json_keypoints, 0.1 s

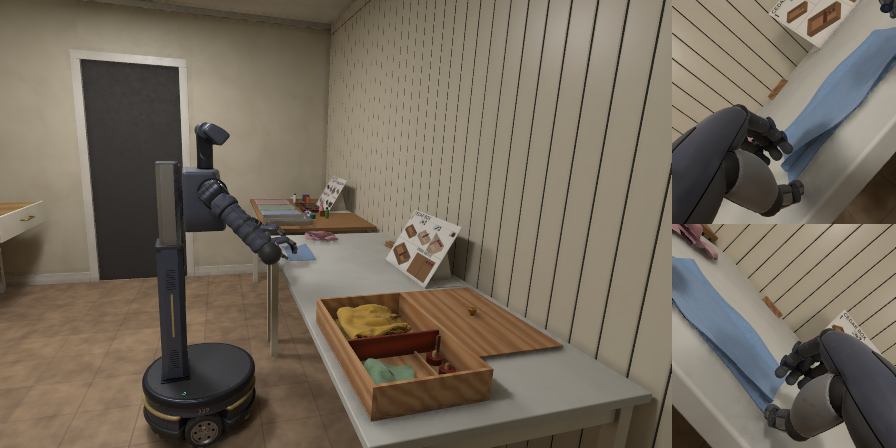R 441 -33 32, 57 -5 -82, 80 24 55, 30, tips 15 24 124, 21 69 125, 4 69 125, -12 70 122, -28 71 110. L 444 211 31, 52 -4 -86, -79 38 -49, 31, tips 15 -24 124, 21 -69 125, 4 -70 125, -13 -70 122, -28 -72 109. Base. Camera -46 -1911 605, 35 91 -21, 93 -35 4
{"right": {"points": [371.9, -27.3, 129.9, 420.6, -39.1, 18.0, 461.0, -27.0, 45.6], "thumb": [14.9, 24.1, 124.1], "index": [21.0, 69.5, 125.4], "middle": [4.1, 69.4, 125.3], "ring": [-12.2, 70.0, 121.9], "little": [-27.6, 71.4, 109.6]}, "left": {"points": [382.5, 216.3, 133.8, 424.6, 220.7, 18.6, 464.3, 201.7, 43.5], "thumb": [15.3, -24.1, 124.4], "index": [21.0, -69.4, 124.9], "middle": [4.4, -69.9, 125.0], "ring": [-12.8, -69.6, 121.8], "little": [-27.7, -71.7, 109.4]}, "base": [0.0, 0.0, 0.000]}

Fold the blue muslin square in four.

{"right": {"points": [372.1, -27.3, 129.9, 420.7, -39.1, 17.9, 461.2, -27.0, 45.7], "thumb": [15.1, 23.6, 124.8], "index": [20.9, 69.3, 124.8], "middle": [4.1, 69.3, 125.4], "ring": [-12.2, 70.2, 122.0], "little": [-27.5, 71.6, 109.6]}, "left": {"points": [376.6, 216.7, 136.5, 414.5, 221.3, 20.0, 455.1, 202.3, 43.3], "thumb": [15.3, -24.2, 124.4], "index": [21.0, -69.6, 125.0], "middle": [4.5, -70.7, 125.7], "ring": [-12.7, -69.7, 121.8], "little": [-27.7, -71.8, 109.4]}}
